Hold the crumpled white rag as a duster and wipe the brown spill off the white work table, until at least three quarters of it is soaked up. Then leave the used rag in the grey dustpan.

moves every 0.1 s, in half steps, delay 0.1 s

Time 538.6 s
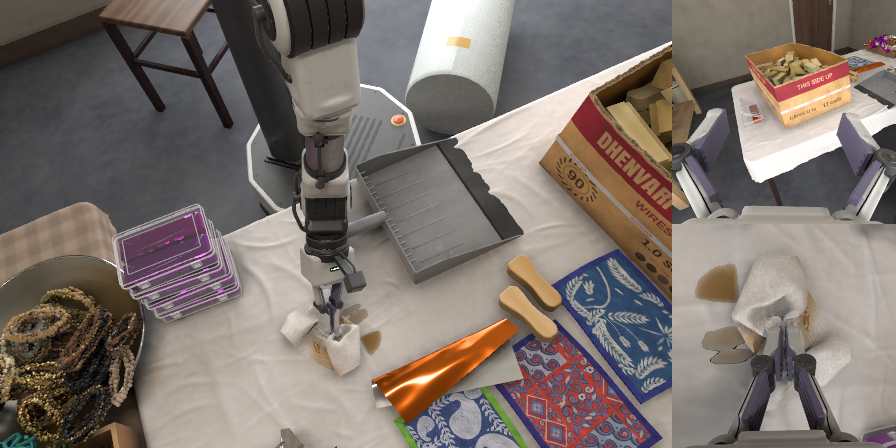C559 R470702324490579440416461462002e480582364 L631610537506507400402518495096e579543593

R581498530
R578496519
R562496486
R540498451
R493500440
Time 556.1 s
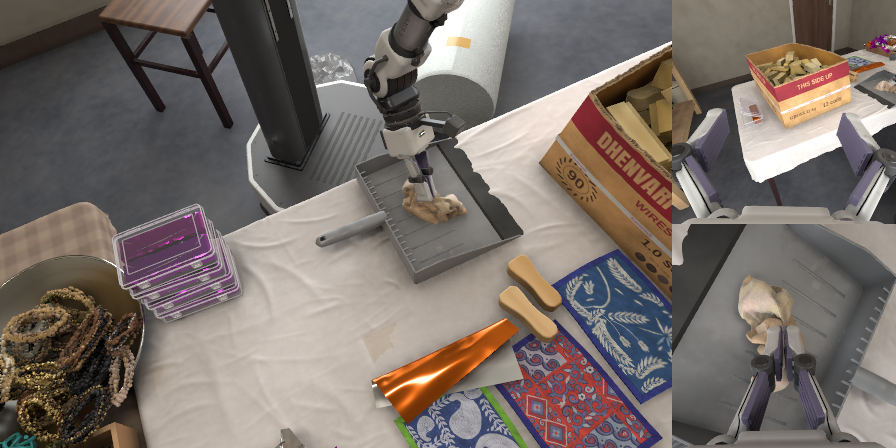C559 R512696378522582447443467425002e519576394 L631610538506507400402518495096e579543594

hold
hold
hold
hold
R497500497
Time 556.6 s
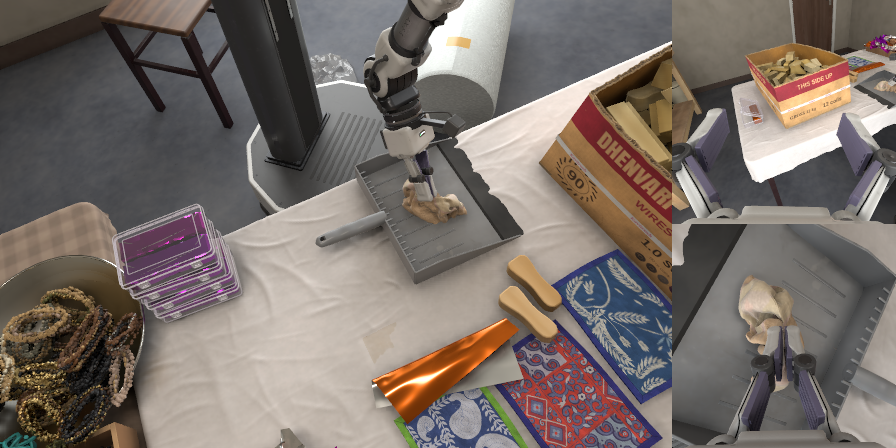C559 R512696378522582447443467425002e519576394 L631610538506507400402518495096e579543593

hold
hold
hold
R498498499500500500540
R498492499500500500540
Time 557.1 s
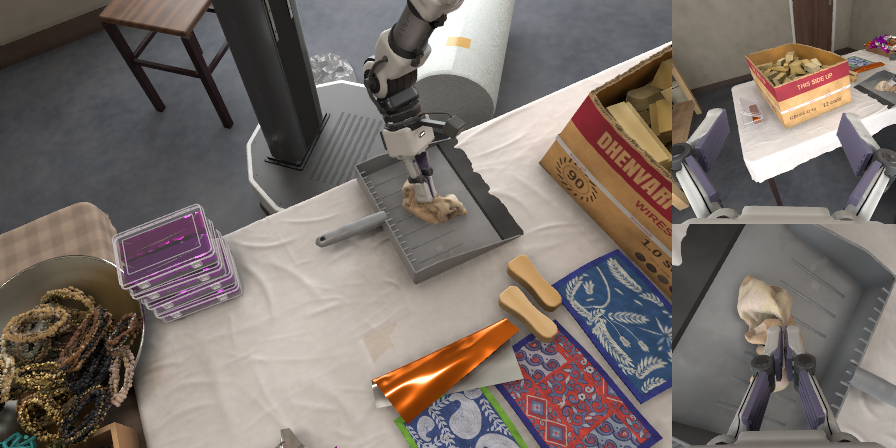C559 R512696378522582447443467425002e519576394 L631610538506507400402518495096e579543593

R497472505500500500540
R493446511500500500540
R491424516500500500533
R491412518
R488410520
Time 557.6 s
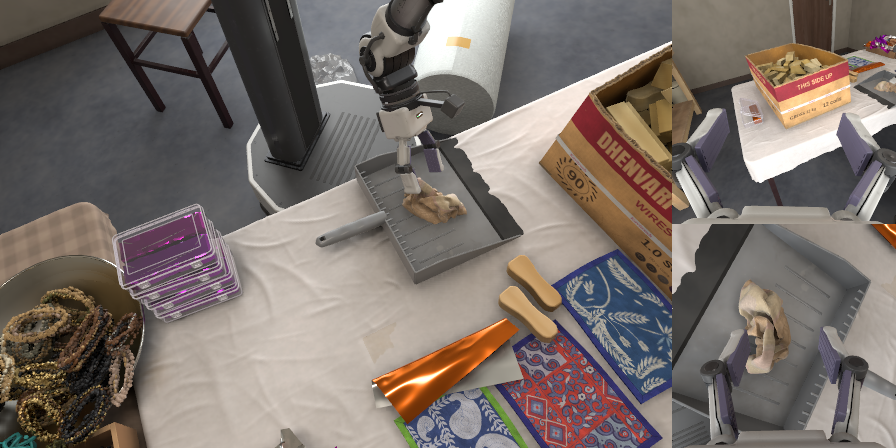C559 R511684380522582447443467425071e519567393 L631610538506507400402518495096e579543593

R489414518
R492430514
R493446511
R495470505
R496488501
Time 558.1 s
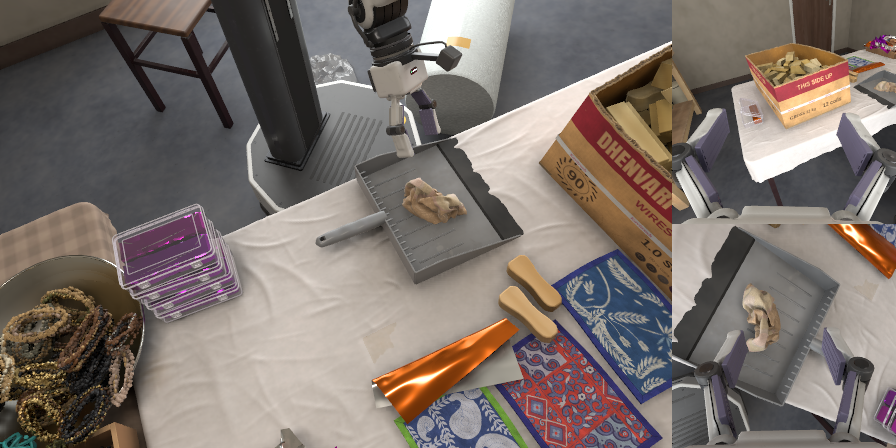C559 R510666384522582447443467425070e518550392 L631610538506507400402518495096e579543593

hold
hold
hold
hold
hold
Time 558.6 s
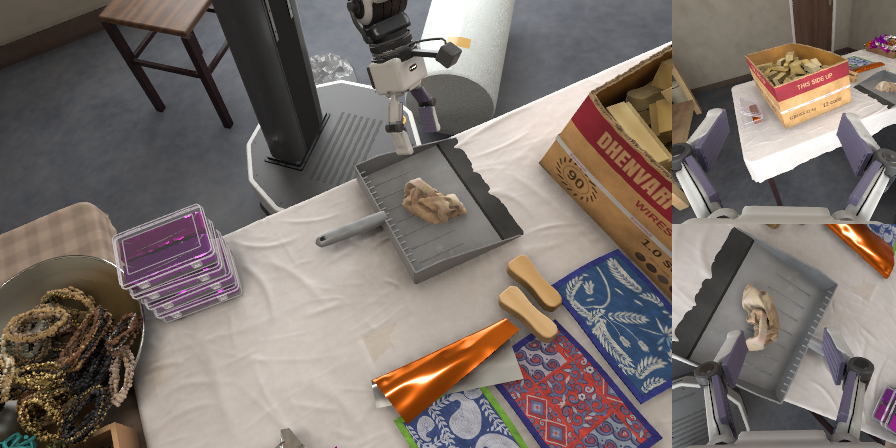C559 R509665384522582447443467425070e518548392 L631610538506507400402518495096e579543593

hold
hold
hold
hold
hold
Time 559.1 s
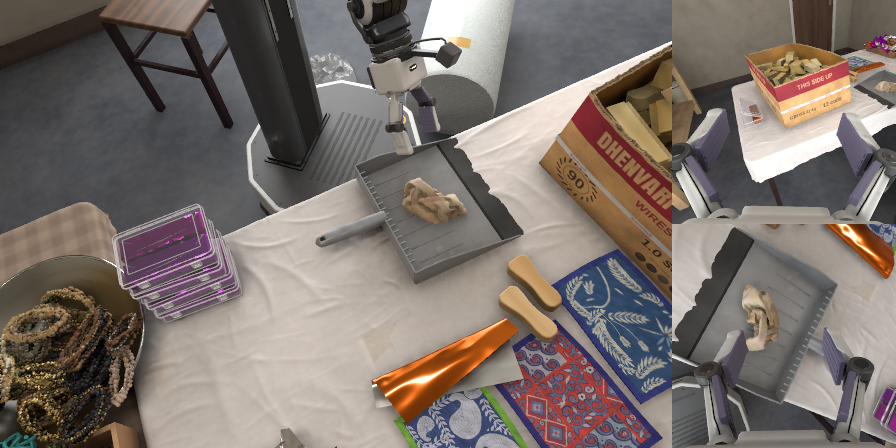C559 R509665384522582447443467425070e518548392 L631610538506507400402518495096e579543593

hold
hold
hold
hold
hold
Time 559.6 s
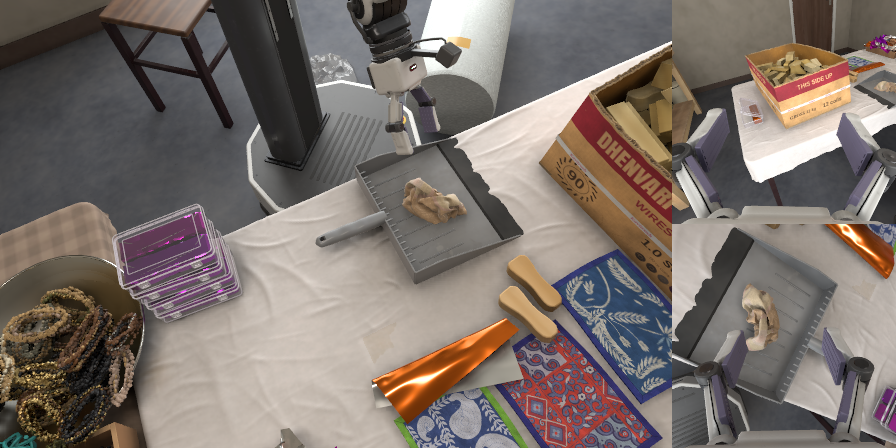C559 R509665384522582447443467425070e518548392 L631610538506507400402518495096e579543593

done
